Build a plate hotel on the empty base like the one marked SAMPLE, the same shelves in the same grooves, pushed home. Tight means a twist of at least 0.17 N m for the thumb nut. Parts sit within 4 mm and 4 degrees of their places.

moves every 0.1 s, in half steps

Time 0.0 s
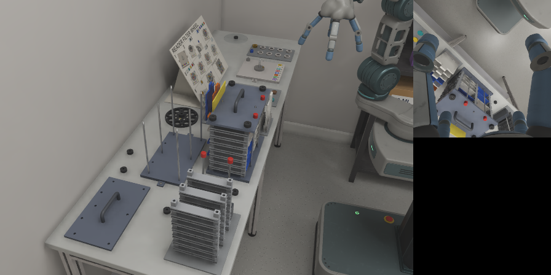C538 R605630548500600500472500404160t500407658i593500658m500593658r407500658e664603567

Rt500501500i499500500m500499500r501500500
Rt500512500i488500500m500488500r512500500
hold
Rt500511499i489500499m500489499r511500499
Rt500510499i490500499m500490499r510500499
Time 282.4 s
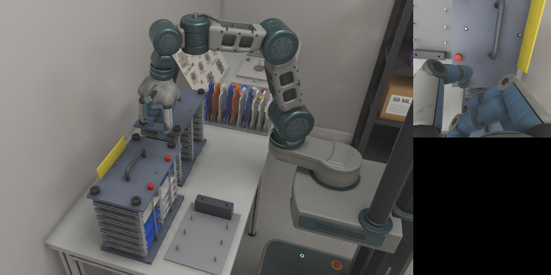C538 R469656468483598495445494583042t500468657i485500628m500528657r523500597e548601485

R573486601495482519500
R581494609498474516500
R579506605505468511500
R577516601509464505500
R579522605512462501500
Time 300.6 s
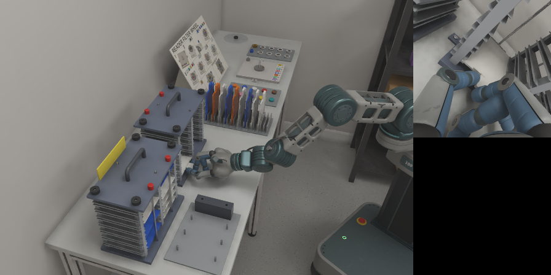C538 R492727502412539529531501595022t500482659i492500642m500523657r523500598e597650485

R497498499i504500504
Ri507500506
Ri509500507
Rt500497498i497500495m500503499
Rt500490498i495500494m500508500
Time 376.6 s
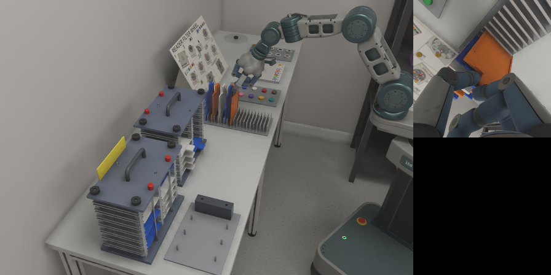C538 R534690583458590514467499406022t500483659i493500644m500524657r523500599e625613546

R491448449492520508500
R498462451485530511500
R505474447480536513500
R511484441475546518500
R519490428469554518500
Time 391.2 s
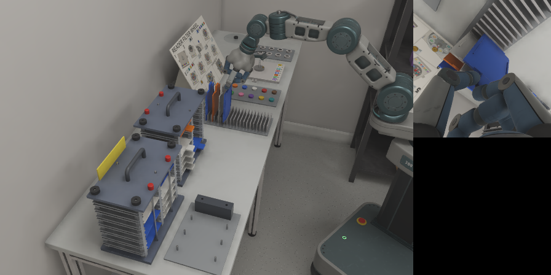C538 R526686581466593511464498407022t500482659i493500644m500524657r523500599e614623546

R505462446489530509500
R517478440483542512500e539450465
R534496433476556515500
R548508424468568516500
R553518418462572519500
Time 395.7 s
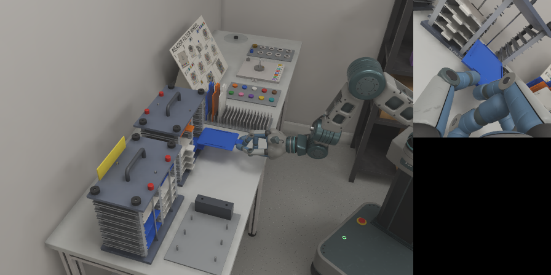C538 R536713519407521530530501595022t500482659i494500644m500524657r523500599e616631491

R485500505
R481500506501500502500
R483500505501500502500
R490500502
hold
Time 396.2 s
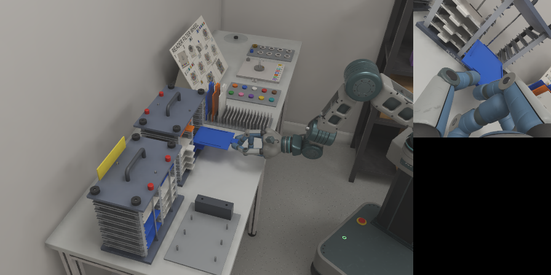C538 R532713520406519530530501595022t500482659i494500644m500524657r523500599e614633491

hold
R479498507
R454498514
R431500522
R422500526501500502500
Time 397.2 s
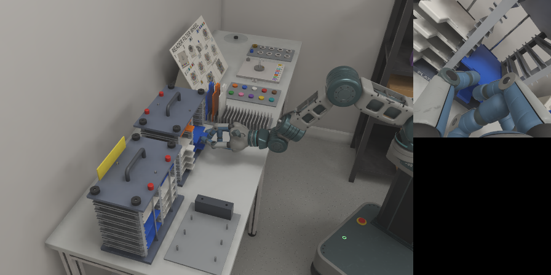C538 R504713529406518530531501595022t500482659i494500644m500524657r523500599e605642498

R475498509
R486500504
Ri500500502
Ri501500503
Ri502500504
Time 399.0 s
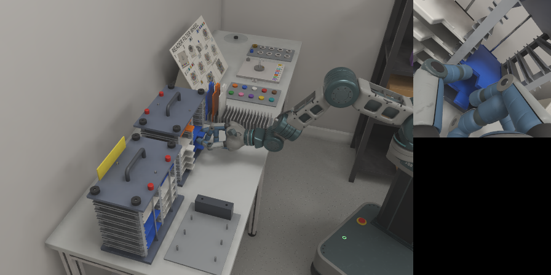C538 R501713530406518530531501595043t500467657i488500637m500528657r522500598e603643499

R552496488511498491500
R553486496531492476500
R538478516549486461500
R522470534558480453500
R511466541561474449500
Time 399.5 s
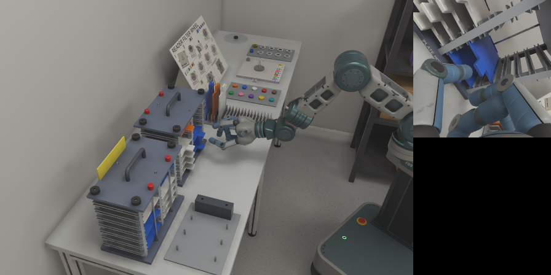C538 R512709532410533530518465592042t500467657i488500637m500528657r522500598e609628501

R504462549562470447500
R500458555559466446500
R502456558557462446500
R504456564557460446500
R506458569555456447500
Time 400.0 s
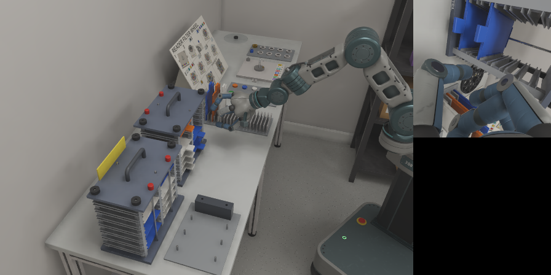C538 R514699547424559528464426557042t500467657i488500637m500528657r522500598e616616511

R511458574552454449500
R515460579548452450500
R515460579547448453500
R513464575542444457500
R512468573539440459500
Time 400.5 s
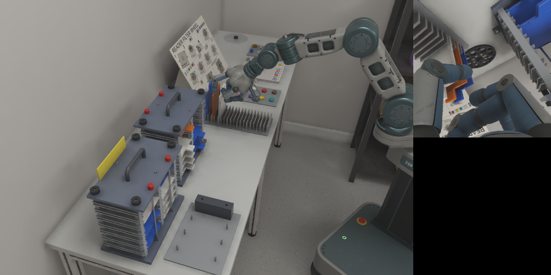C538 R518689567442576528420440497042t500467657i488500637m500528657r522500598e618614523

R513472569538434462500
R511476565538428466500
R509480561535424469500
R507486560534420472500
R506498554534418472500
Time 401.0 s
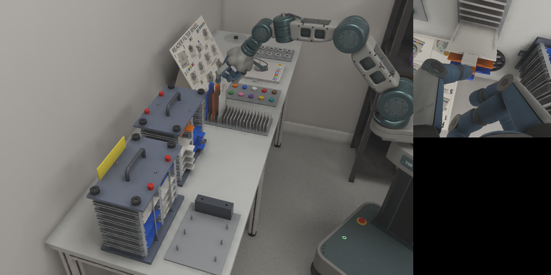C538 R521683584452586519432478430042t500467657i488500637m500528657r522500598e616619539

R506512548531422476500
R502530530522442481500
R500542515513466490500
R499530503505486496500
R500510500
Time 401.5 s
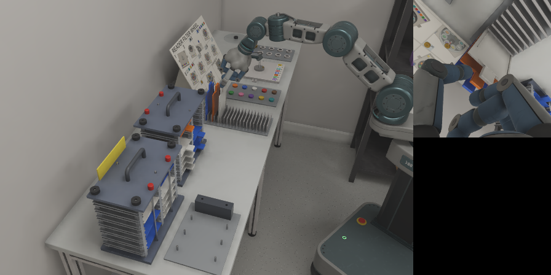C538 R522690591458590514468500405042t500467657i488500637m500528657r522500598e613627548

R502500499500500500500
hold
R499502498
R500510500
R500520500502502499500
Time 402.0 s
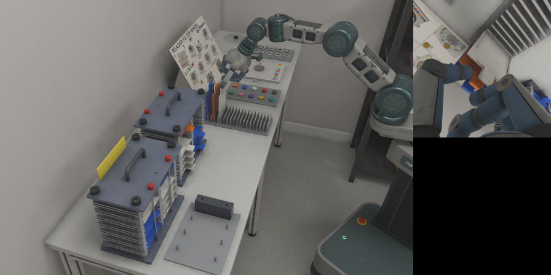C538 R522691591458590514469500405042t500467657i488500637m500528657r522500598e613627548

R500524500
R499522498
R501512502
hold
hold
Rt500509501m500493501
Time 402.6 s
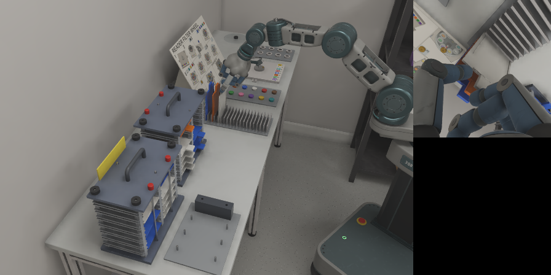C538 R522696591459590515468501405042t500467657i488500637m500528657r522500598e612627548

Rt500510503m500486496
Rt500514500m500484494
Rt500518496m500484493
Rt500521492m500485492
Rt500520492
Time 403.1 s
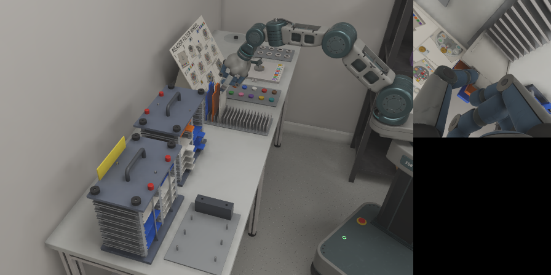C538 R522696591459590515468501405022t500479659i488500637m500521657r522500598e612627548

Rm500483491
Rt500516493m500480490
hold
Rt500515493
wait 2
Ri506500507
hold
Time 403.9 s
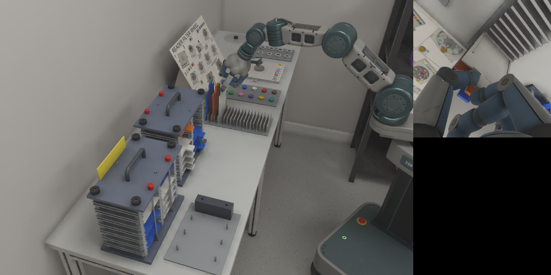C538 R522695591459590515468501405022t500481659i491500641m500522657r523500599e612627548

hold
Ri504500504
Ri506500506
Ri507500507
hold
Ri503500503
Ri506500505
Ri508500507
Ri510500508
Ri512500509
R498498496i513500510
R494478481
R488456464
R490446452495510504500
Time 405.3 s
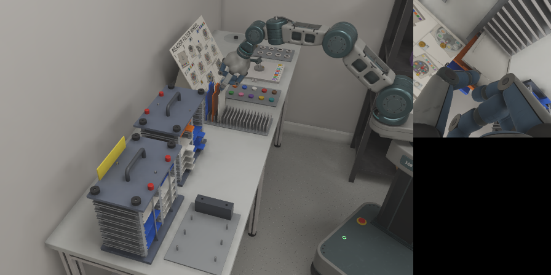C538 R521691587459590515468501405022t500481659i492500643m500522657r523500599e612626545

R497450449491522508500
R511466449486536513500
R527484451482548514500
R539498450478554514500
R547506447474558516500
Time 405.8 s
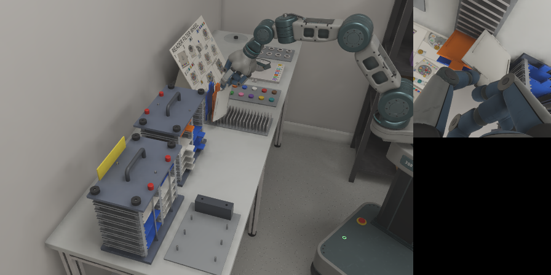C538 R524684575454587517442486420022t500481659i492500643m500522657r523500599e620614533

R554512439469564520500
R559516435466570522500
R557520431462574523500
R553524431459574527500
R548526431456572528500
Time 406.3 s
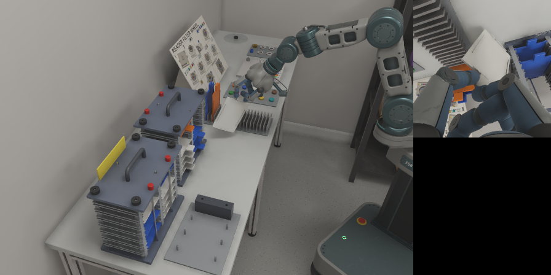C538 R539688556447582523415450484022t500481659i492500643m500522657r523500599e633604516

R543526433454570529500
R534526433453568532500
R526524434452566534500
R519522435451562539500
R511520436451558543500
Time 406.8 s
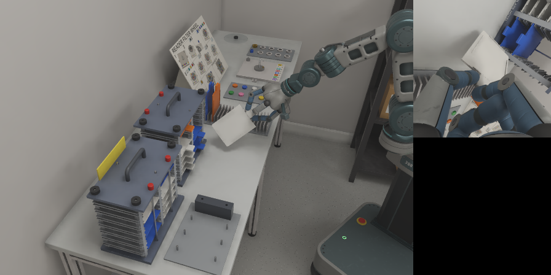C538 R546695539436573525448436556022t500481659i492500643m500522657r523500599e640601503

R503518437449554549500
R497514438448550551500
R489512441445544555500
R484510444445540555500
R478510451444536555500
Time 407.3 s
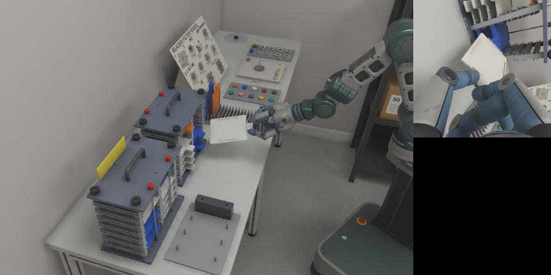C538 R544698523418550527508463593022t500481659i493500643m500522657r523500599e636605494

R475506458446530552500
R469504479458520538500
R465502496473512523500
R476500504487506510500
R492500501
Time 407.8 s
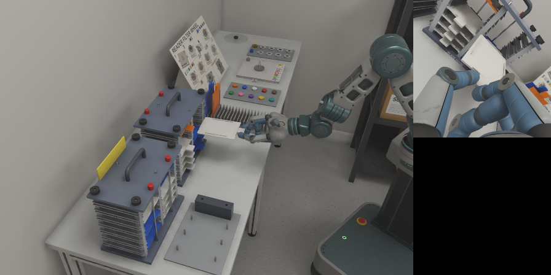C538 R536699518410533528530500595022t500481659i493500643m500522657r523500599e628613490

hold
hold
R500500504502502505500
R499498507503502507500
R498500505
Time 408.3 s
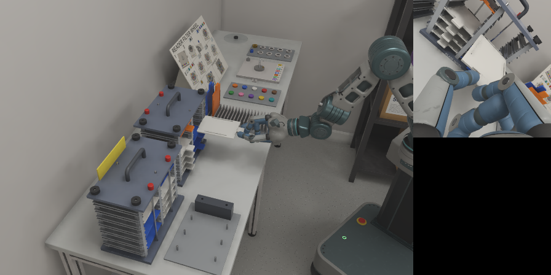C538 R536699518409530529531500595022t500481659i493500643m500522657r523500599e627615490

hold
R501500502
hold
hold
hold
R501500502
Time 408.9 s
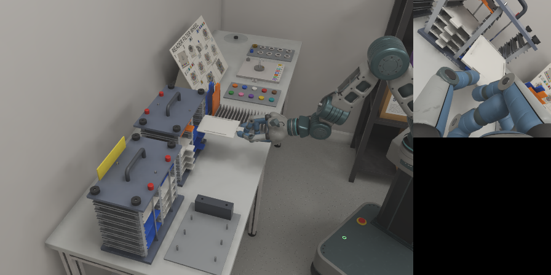C538 R536699519409530529531500595022t500481659i493500643m500522657r523500599e626615490

hold
R501500502499502503500
hold
R499500498500500500500
hold
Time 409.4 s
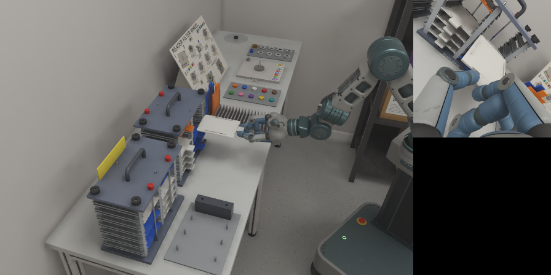C538 R536699519409530530531500595022t500481659i493500643m500522657r523500599e626615490

R496498502
R488498503
R483498505
R481500506
R486500504
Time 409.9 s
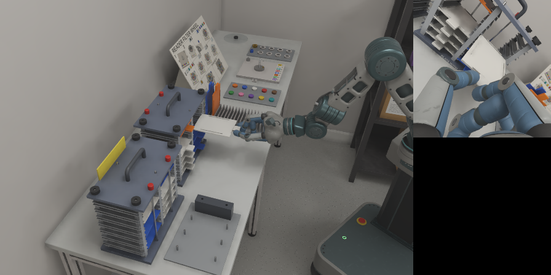C538 R533699520409530530531500595022t500481659i493500643m500522657r523500599e625616491

hold
hold
hold
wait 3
R478498505
R454500514
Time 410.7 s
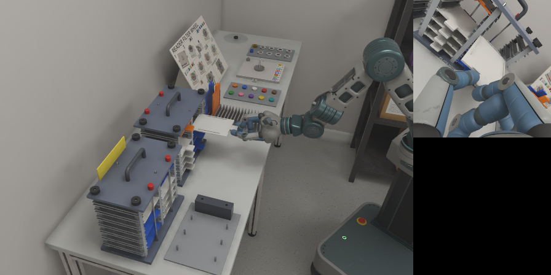C538 R529698521409530530531500595022t500481659i493500643m500522657r523500599e624616491

R431500522
R420500526
R415500526500498500500
R417500525
R435498520
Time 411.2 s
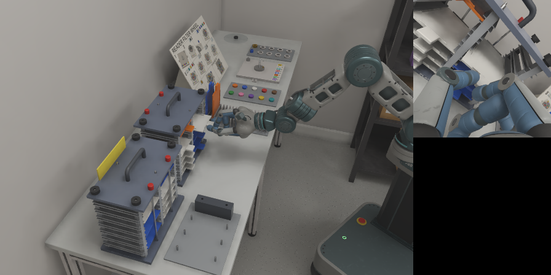C538 R508699528409530530531500595022t500481659i493500643m500522657r523500599e614624496

R454498514500500500500
R466498508
R475500509
R485500505
hold
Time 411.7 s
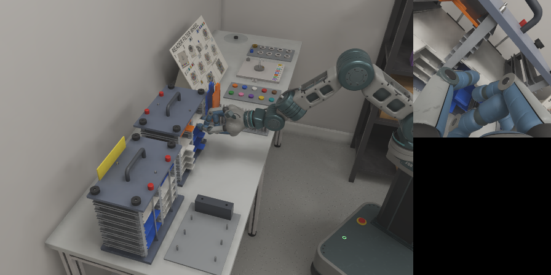C538 R501699530409530530531500595022t500481659i493500643m500522657r523500599e610628499

R498498501i503500503
Ri504500505
Rt500498498i495500493m500503499
Rt500490498i493500492m500508500
Rt500490497m500507499
Rt500491497m500508500
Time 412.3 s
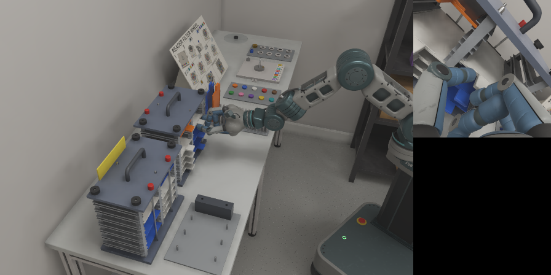C538 R501699531409530530531500595035t500474657i489500638m500528657r523500599e610628499

Rt500490500m500502501
Rt500494501m500499501
Rt500498502
hold
hold
Rt500501500
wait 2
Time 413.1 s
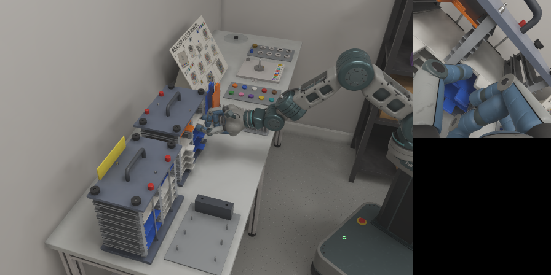C538 R501699531409530530531500595043t500467658i489500637m500529658r523500598e610628499

R528500494505498496500
R554498489516494491500
R557490506535486480500
R541486528552478469500
R527482551562472462500
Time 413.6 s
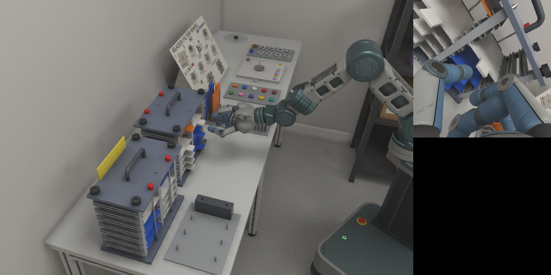C538 R512697532411536529520474594042t500467658i488500637m500529658r523500598e616620500

R518478562566466460500
R513476569566462460500
R508478573566460460500
R507476576567460459500
R506474578567458459500
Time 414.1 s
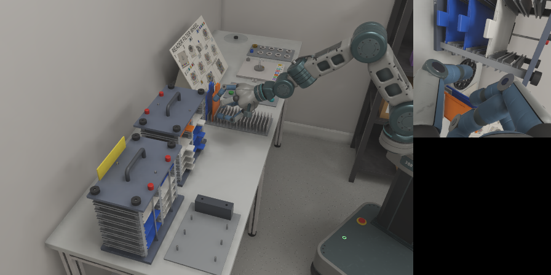C538 R516692550419552527473425561042t500467658i488500637m500529658r523500598e621613513

R503472582567454459500
R503474586567452458500
R502476584567450458500
R500478581565448458500
R497484578560444458500
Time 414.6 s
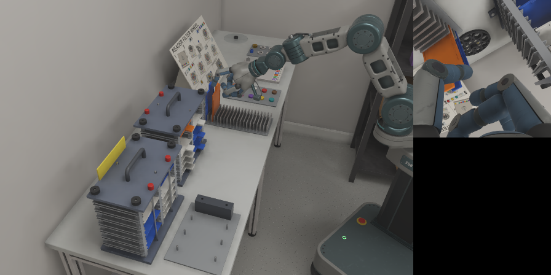C538 R517686572430565529430429490042t500467658i488500637m500529658r523500598e622612525

R496488571558438457500
R496492565553432457500
R493496560550426459500
R493504553548420459500
R494514546543422464500
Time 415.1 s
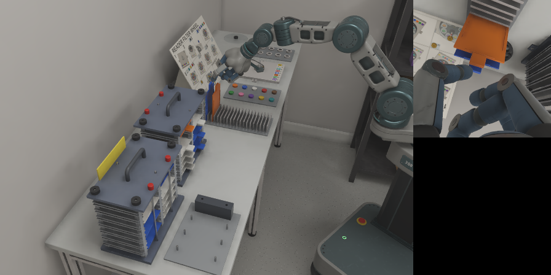C538 R516685589442579522442479421042t500467658i488500637m500529658r523500598e616620541

R496526530532440473500
R498534516519462483500
R497524503510482493500
hold
hold
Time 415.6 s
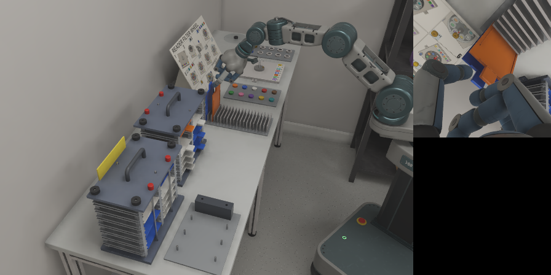C538 R516691593448584517469500405042t500467658i488500637m500529658r523500598e613627548

hold
R503510501
R503520501497502499500
R500524500
R500522500
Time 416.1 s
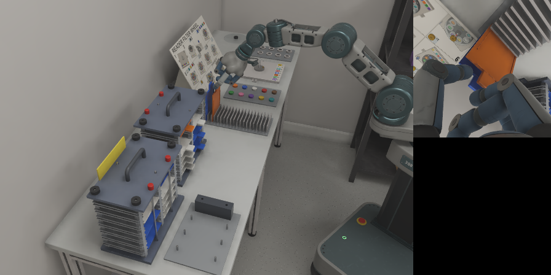C538 R516694593448584517468499405042t500467658i488500637m500529658r523500598e612628548

R502514499
hold
hold
R500500500t500511500m500493501
Rt500512501m500488497
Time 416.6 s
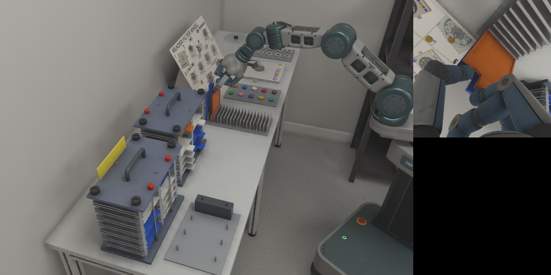C538 R516696593448584517468499405039t500469658i488500637m500528658r523500598e612628548

Rt500515499m500484493
Rt500517496m500484493
Rt500519493m500485492
Rt500519492
Rt500517493m500483491
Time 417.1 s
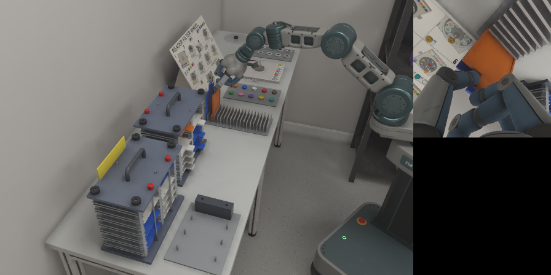C538 R516696593448584517468499405022t500482658i488500637m500523657r523500598e612628548

Rt500515494m500481490
Rt500514494m500480490
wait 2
Ri505500506
hold
Ri505500506
